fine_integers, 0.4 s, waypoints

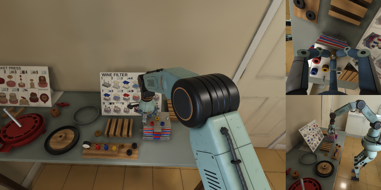R 560 204 979, 0 0 -100, 98 -21 0, 18, tips 0 -17 132, 15 8 132, -15 8 132. Base. Head 1 40. Camera 55 212 1567, 77 2 -64, 3 -100 0
56019,20397,97852,-24382,-19799,77,1776,0,-1668,13185,1514,828,13198,-1465,801,13196,0,0,0,253,6911

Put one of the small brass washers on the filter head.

56019,20397,97052,-24531,-19647,57,289,0,-963,12776,237,168,12309,-176,200,12296,-5,24,-1,236,6907
